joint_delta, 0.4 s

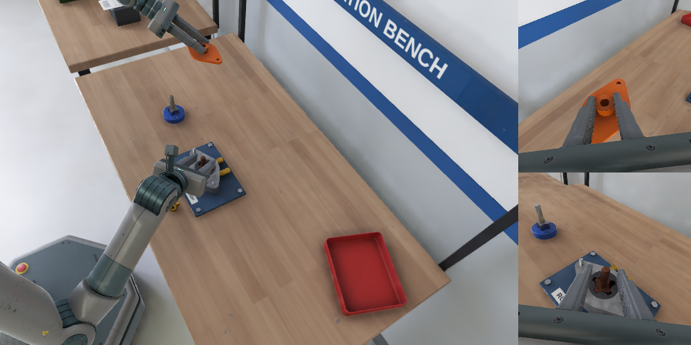R joints 9 19 -14 121 -144 68 -12, 612 -116 84, 65 52 -56, 63 -78 0, 44. L joints 76 52 -90 93 -103 24 5, 786 234 176, 63 -52 -58, -63 -78 0, 31. Torso joints 811. Camera 384 -684 910, 35 46 -82, 86 -51 8

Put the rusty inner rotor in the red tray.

R497500499495499493496500 L500500500500500500500470
